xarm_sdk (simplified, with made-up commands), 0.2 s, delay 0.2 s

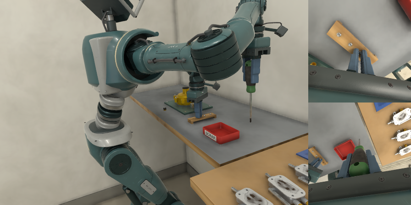R 319 -418 229, -2 -1 -100, -32 -95 2, 32. L 326 -139 29, 0 -1 -100, -92 -40 1, 7. Base. Camera -234 -866 380, 41 87 -29, 88 -45 -11
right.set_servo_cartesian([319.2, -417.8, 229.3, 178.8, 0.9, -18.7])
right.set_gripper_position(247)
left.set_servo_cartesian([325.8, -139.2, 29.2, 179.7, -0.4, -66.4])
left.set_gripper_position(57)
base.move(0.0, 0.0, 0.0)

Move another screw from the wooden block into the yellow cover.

right.set_servo_cartesian([319.3, -417.7, 229.6, 178.8, 0.9, -18.7])
right.set_gripper_position(0)
left.set_servo_cartesian([325.8, -139.2, 31.2, 179.7, -0.4, -66.4])
left.set_gripper_position(2)
